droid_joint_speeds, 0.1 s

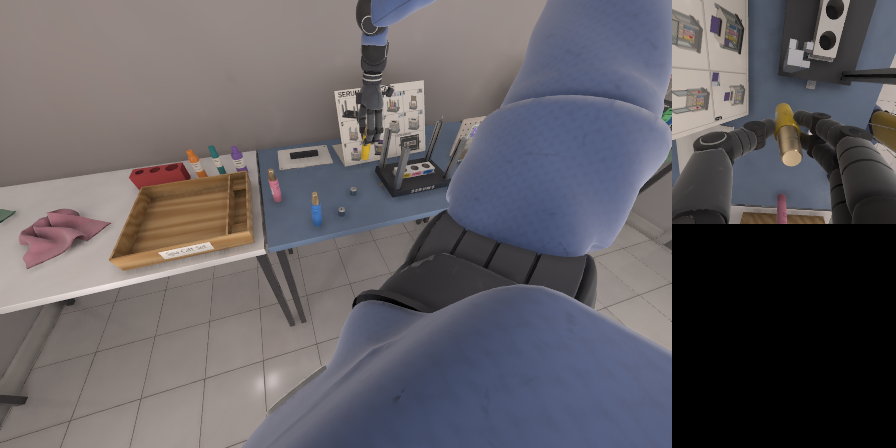R joints -12 129 -12 105 -56 32 -40, 571 -722 180, -3 1 -100, -90 44 3, 20, tips 0 -21 176, 15 21 178, -15 21 177. Torso joints 640. Base. Head -47 48. Camera 108 -66 593, 45 -48 -75, -73 -69 0

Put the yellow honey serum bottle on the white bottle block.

[0.54, 0.06, -0.35, 0.22, -0.16, 0.07, -0.08, 0.97, 0.000, 0.000, 0.000, 0.000, 0.000, 0.000, 0.000, 0.000, 0.000, -0.001, 0.000, 0.000, 0.00, 0.00, 0.00]
